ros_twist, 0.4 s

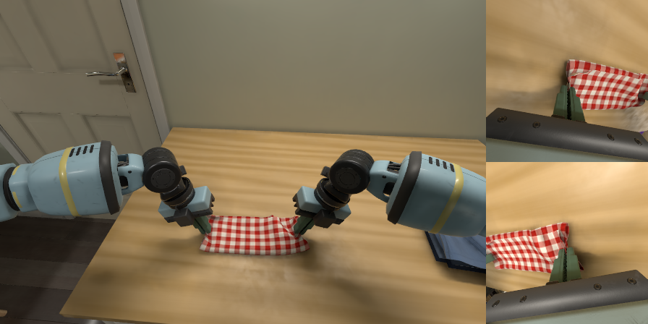R 533 -111 809, -2 32 -95, 5 -95 -32, 3. L 516 128 807, 2 -31 -95, 6 -95 31, 3. Base. Head 5 40. Camera 208 7 1292, 76 6 -65, 8 -100 0

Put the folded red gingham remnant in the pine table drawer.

right_twist: {linear: {x: 0.000, y: -0.010, z: 0.056}, angular: {x: 0.11, y: 0.01, z: 0.00}}
right_gripper: {position: 0.003}
left_twist: {linear: {x: -0.002, y: 0.006, z: 0.057}, angular: {x: -0.11, y: 0.01, z: 0.00}}
left_gripper: {position: 0.000}
cmd_vel: {linear: {x: 0.000, y: 0.000}, angular: {z: 0.000}}
head: {pan: 0.00, tilt: 0.00}
